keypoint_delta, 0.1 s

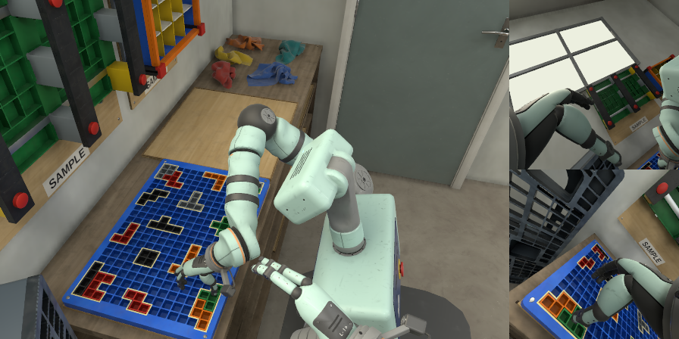R -117 809 525, 0 100 1, -97 0 25, 62, tips 13 2 104, 18 76 105, 4 77 105. L 46 480 310, -50 58 65, 59 77 -24, 81, tips 13 10 103, 18 -89 104, 3 -90 105. Base. Camera 954, 1 65 76, 100 -2 0

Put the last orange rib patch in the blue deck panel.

done
